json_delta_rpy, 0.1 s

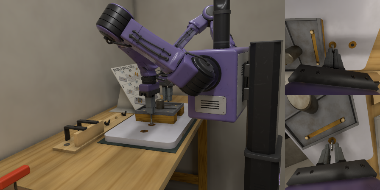R 372 -160 91, 0 1 -100, 100 -10 0, 18. L 333 87 92, 0 0 -100, 5 100 0, 6. Base. Camera -186 945 363, 54 -82 -20, -84 -54 -6

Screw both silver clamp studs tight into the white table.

{"right": {"position": {"x": 0.2, "y": -1.6, "z": 7.5}, "rotation": {"roll": 0.0, "pitch": 0.0, "yaw": 0.2}}, "left": {"rotation": {"roll": 0.0, "pitch": 0.0, "yaw": -11.3}, "grip": 0.00}}
